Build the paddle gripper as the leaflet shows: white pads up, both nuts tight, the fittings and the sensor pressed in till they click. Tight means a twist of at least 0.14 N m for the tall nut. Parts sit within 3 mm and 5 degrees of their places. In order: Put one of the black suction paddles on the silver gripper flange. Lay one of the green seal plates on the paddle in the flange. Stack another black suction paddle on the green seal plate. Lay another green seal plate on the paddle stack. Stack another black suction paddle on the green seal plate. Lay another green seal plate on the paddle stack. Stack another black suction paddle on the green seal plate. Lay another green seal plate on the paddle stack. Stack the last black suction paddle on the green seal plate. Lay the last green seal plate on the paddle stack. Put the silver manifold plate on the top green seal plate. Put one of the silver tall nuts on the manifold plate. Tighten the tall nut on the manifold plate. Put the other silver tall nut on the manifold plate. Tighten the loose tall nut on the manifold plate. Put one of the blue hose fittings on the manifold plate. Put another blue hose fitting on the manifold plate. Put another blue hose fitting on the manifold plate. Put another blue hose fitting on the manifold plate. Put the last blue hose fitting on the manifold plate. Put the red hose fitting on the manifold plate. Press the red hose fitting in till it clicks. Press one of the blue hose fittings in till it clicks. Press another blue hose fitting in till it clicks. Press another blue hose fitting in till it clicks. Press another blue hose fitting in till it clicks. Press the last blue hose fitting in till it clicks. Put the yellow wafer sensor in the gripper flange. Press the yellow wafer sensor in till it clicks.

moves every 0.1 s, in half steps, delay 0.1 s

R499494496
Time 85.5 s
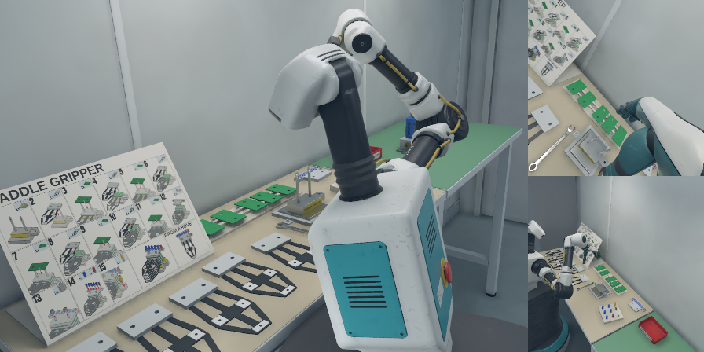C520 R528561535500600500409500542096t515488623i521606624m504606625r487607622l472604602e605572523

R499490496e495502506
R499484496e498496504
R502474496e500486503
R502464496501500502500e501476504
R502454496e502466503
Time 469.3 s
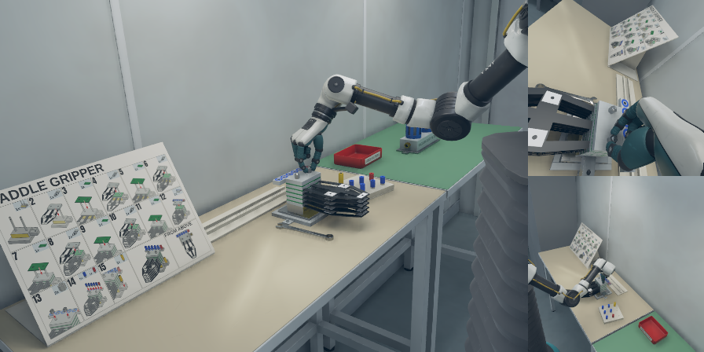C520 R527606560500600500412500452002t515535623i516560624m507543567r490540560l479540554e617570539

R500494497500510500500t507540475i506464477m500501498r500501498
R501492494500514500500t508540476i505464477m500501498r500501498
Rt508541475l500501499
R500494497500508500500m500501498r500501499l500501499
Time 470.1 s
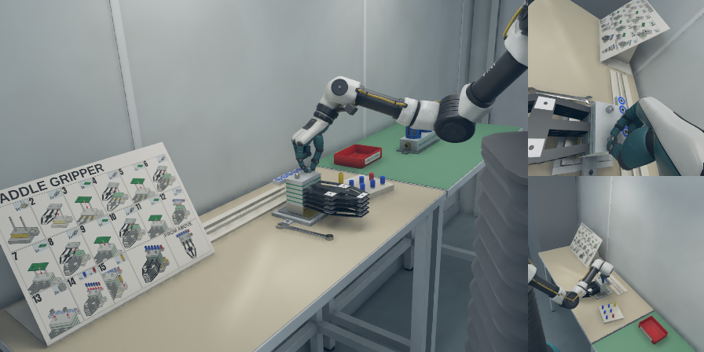C520 R527606560500600500407500464000t515537623i517558623m507545562r490542557l478542551e620572538

R500494497500524500500
R499494498500522500500
R499494498502522499500
R500494497502522499500
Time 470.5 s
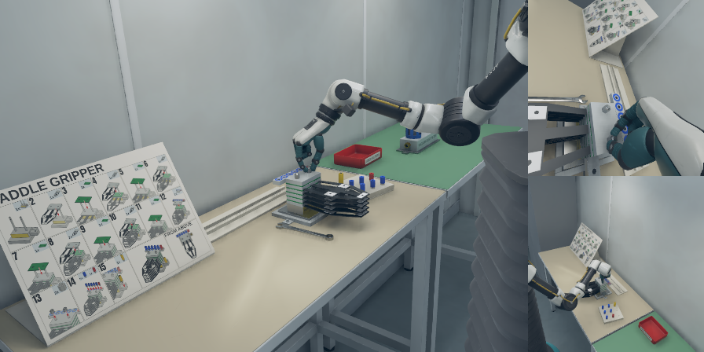C520 R527606560500600499402500479000t515537623i516558623m507545562r490543556l478542551e622574537

R500494497501522502500
R499494498501522502500
R499494498500522500500
R499494498500524500500
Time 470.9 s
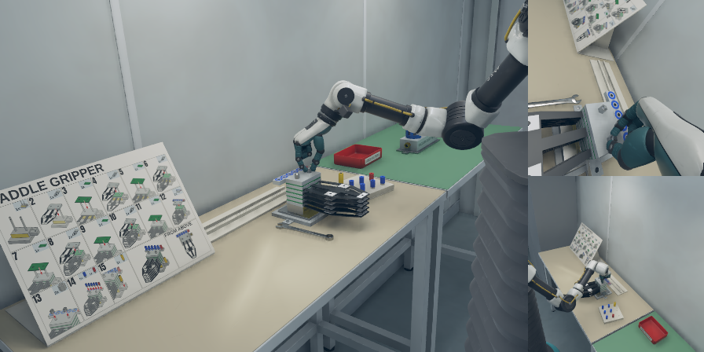C520 R527606560500600500400500493000t515537623i516558623m507545562r490543556l478542551e623576535

R500494497500522500500
R500494497503522500500
R499494498502522499500
R499494498500522500500
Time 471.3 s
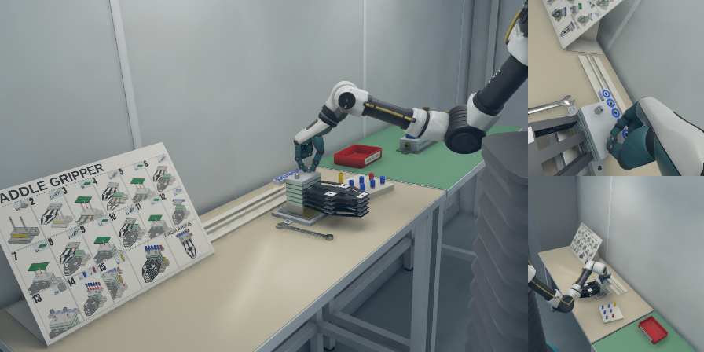C520 R527606560500600500400500509000t515537623i516558623m507545562r490543556l478542551e623578532

R499494498500522500500
R500494497501522502500
R500494497502522499500
R499494498502522499500
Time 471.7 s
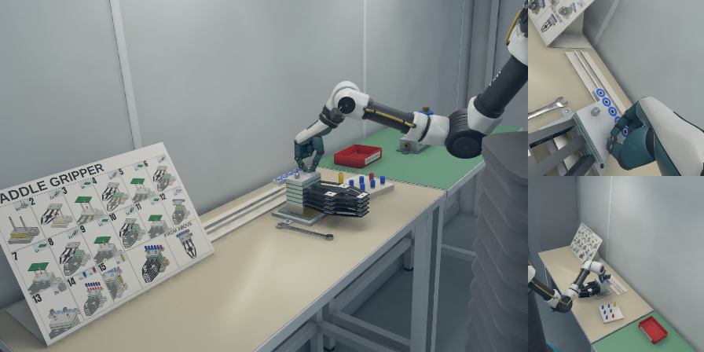C520 R527606560500600500403500523000t515537623i516558623m507545562r490543556l478542551e622580529

R499494498500524500500
R499494498501524502500
R500494497500522500500t509541474i508464478
R499494498502522499500
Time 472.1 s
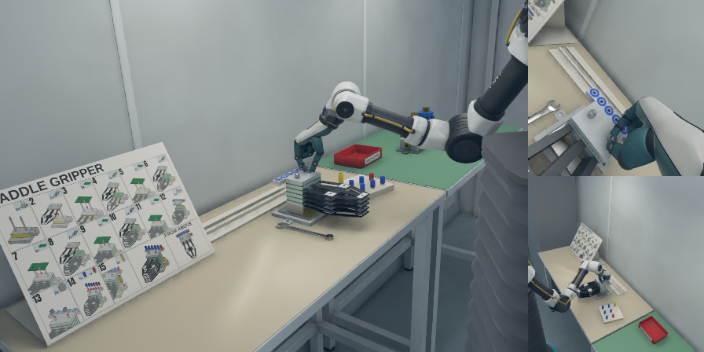C520 R527606560500600500408500538000t515537623i516558623m507545562r490543556l478542551e621582525

R500494500500522500500
R499494498500520500500
hold
hold
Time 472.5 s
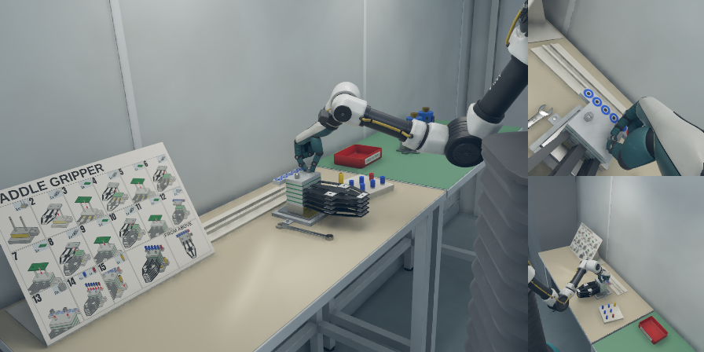C520 R527606560500600499414500551000t515537623i516558624m507545562r490543556l478542551e619583522

hold
R502494499503510500500
R502494499503518500500
R500494497500524500500
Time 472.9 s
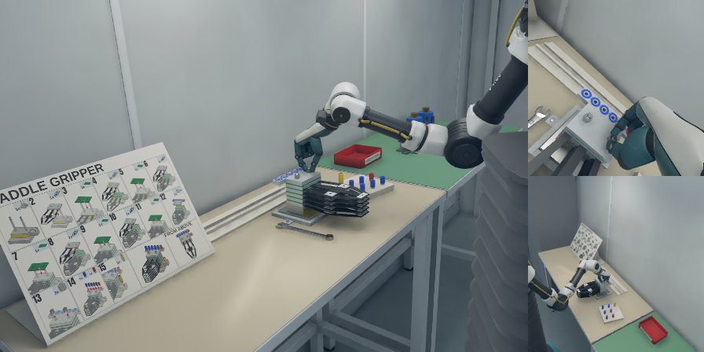C520 R527606560500600500417500555000t516538623i516559624m507545562r490543556l478542551e619583521

R500494497500524500500
R502494499500524500500
R502494499500524500500
R502494499500524500500
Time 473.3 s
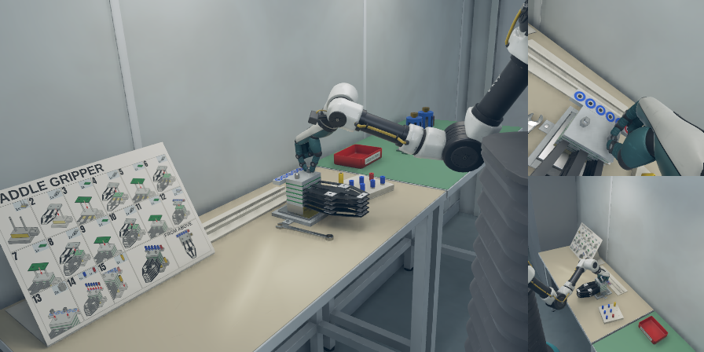C520 R527606560500600500427500568000t515538622i516559624m507545562r490543556l478542551e616584517

R502494499502524499500
R502494499502524499500
R502494499500524500500
R502494499500524500500
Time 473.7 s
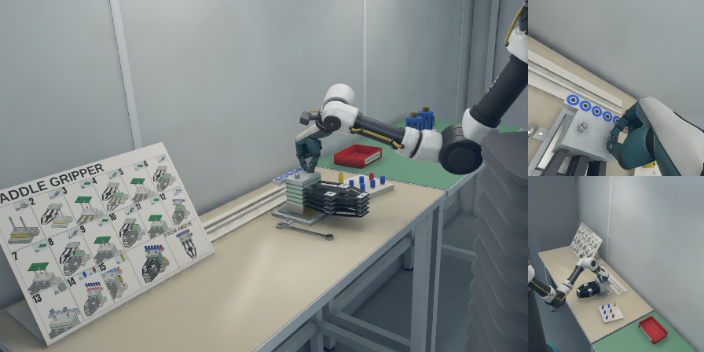C520 R527606560500600500438500579000t515538622i516559624m507545562r490543556l478542551e613584513

R502494499500524500500
R502494499502524499500
R502494499502524499500
R502494499500524500500
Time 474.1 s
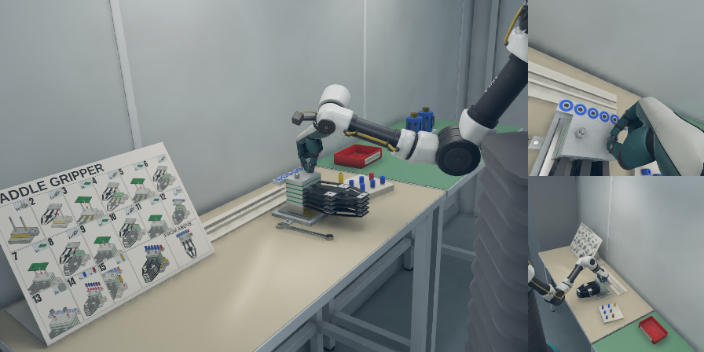C520 R527606559500600500452500588000t515538622i516559624m507545562r490543556l478542551e610584511

R502494499500524500500
R503494500500524500500
R503494500502524499500
R504494499500524500500
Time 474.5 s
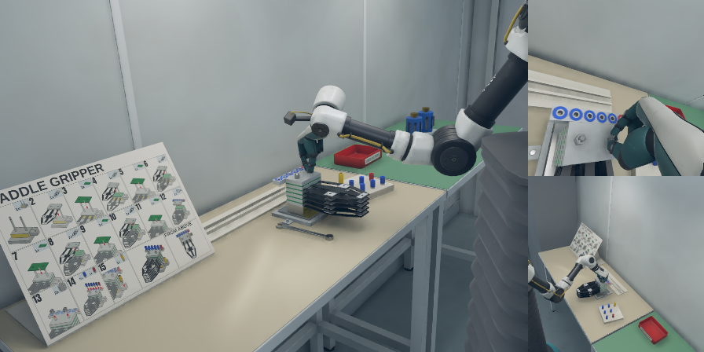C520 R526606559500600500466500594000t513538622i516558624m507545562r490543556l478542551e606583508

R504494499500524500500
Rt513540474
hold
hold
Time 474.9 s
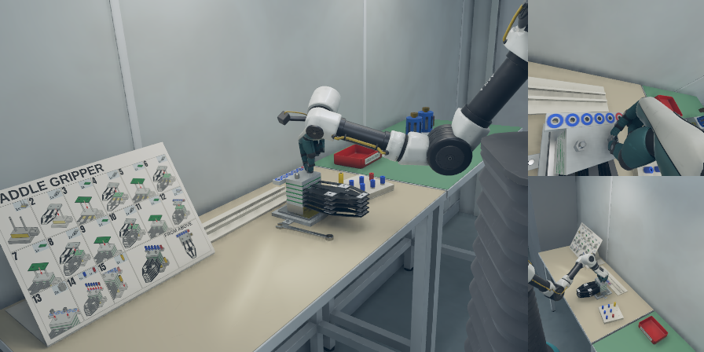C520 R526606559500600500478500598000t512538622i517558624m507545562r490543556l478542551e604582507

R504496499502508499500
R503496498502514499500
R503494498500516500500
R502494499499516498500
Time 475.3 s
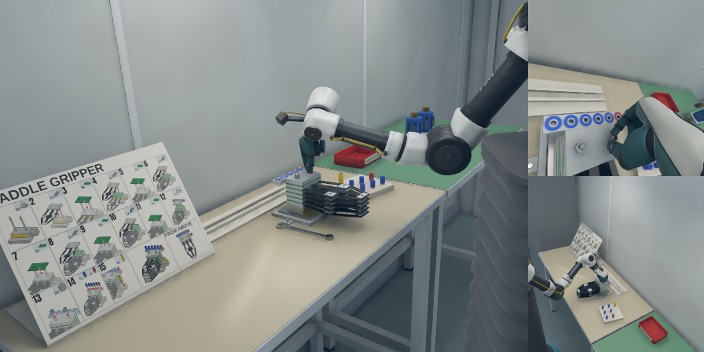C520 R527606559500600501483499599000t514538622i516559624m507545562r490543556l478542551e603582506

R503494498499516498500
R503494498500518500500
R503494498500518500500
R503494498500516500500
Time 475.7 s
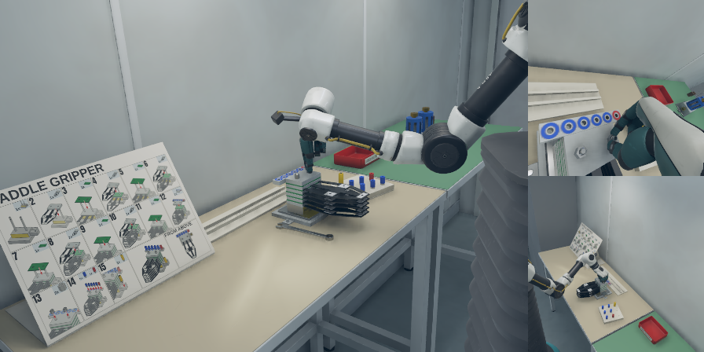C520 R526606559500600500494500600000t514538622i517559624m507545562r490543556l478542551e600580505

R503496498500516500500
R503496498500516500500
R503494498500518500500t513541474
R503494498500518500500
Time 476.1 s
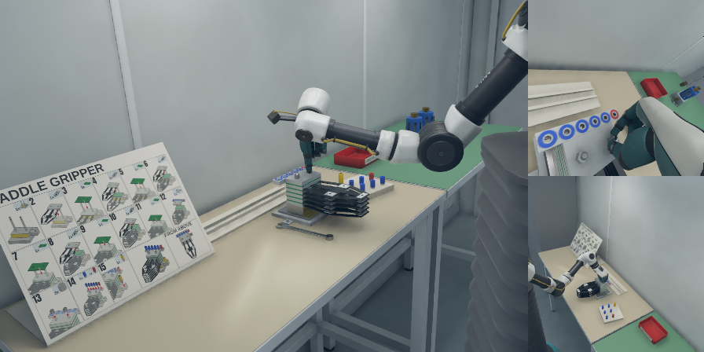C520 R526606559500600500505500600000t513538622i517559624m507545562r490543556l478542551e598579505

R503496498500518500500
R503494498500516500500
R503494498499516498500
R503494498499516498500
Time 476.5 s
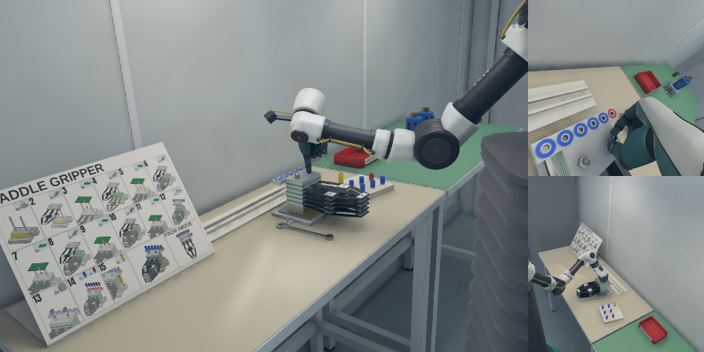C520 R526606559500600500516500599000t514538622i517559624m507545562r490543556l478542551e595577504

R503496498500514500500
R503494498500510500500
R503494498500506500500
R503494498500506500500
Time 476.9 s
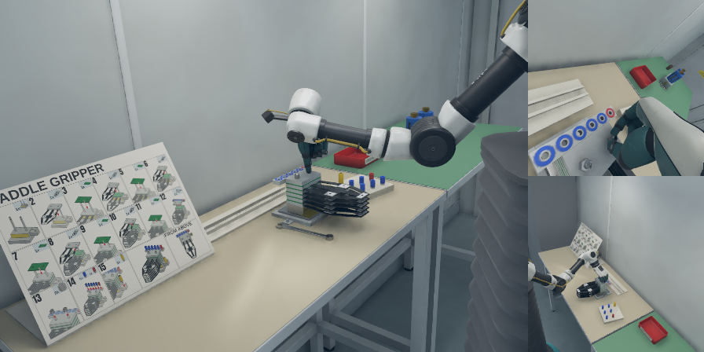C520 R526606559500600500523500597000t514538622i517559624m507545562r490543556l478542551e593576504

R503494498500506500500t514541474i508464478
R503494498500506500500
hold
hold
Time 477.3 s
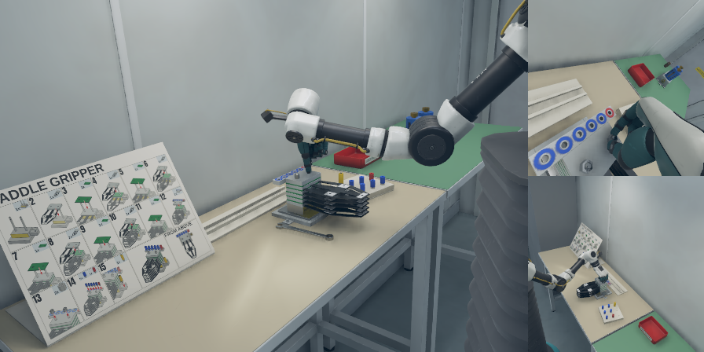C520 R526606560500600500526500596000t514538622i517559624m507545562r490543556l478542551e592575504

R503494498500506500500
R503496498500512500500
R503496498500516500500
R503494498500516500500
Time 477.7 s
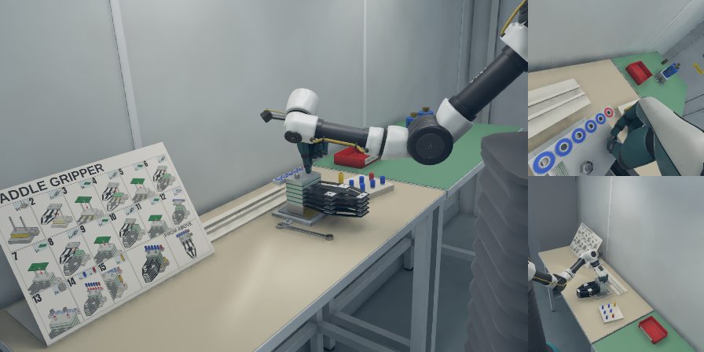C520 R526606560500600500531500595000t515538623i516559624m507545562r490543556l478542551e592575504

R503494498500514500500
R503494498500514500500
Rt514541473
hold
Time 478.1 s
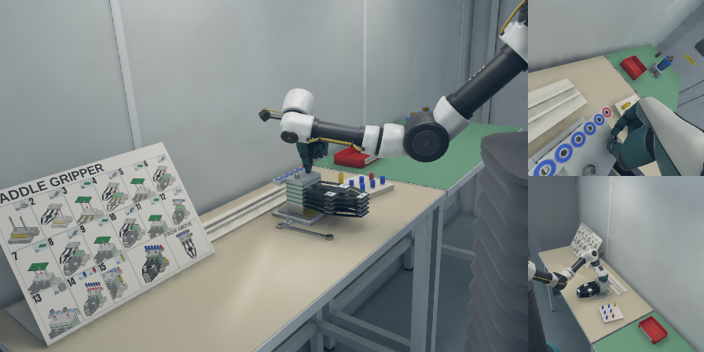C520 R526606560500600500539500592000t515538623i516559624m507545562r490543556l478542551e590573504

R503494498500502500500
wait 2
Rt508523490i504480492
Rt501500500i500499500
Rt500498500i498502500
